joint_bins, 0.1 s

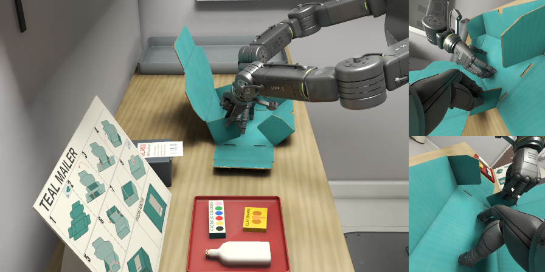R joints 67 28 -84 86 81 -47 -19, 531 -3 13, 1 1 -100, 32 95 2, 81, tips 14 -7 103, 18 89 104, 4 91 104, -10 90 103, -23 87 86. L joints 83 44 -98 91 102 -35 -63, 581 109 74, 43 -2 -90, 4 100 0, 0, tips 10 -32 104, 22 -42 106, 5 -43 104, -8 -34 48, -18 -34 44. Torso joints 680. Camera 570 1424 719, 5 -88 -46, -100 -5 -3

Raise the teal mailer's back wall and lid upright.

128 128 128 128 128 128 128 255 128 128 128 128 128 128 128 128 128 128 128 128 128 128 128 127 130 126 132 122 132 132 0 128 128 128 129 126 130 128 127 129 128 128 128 128 128 128 128
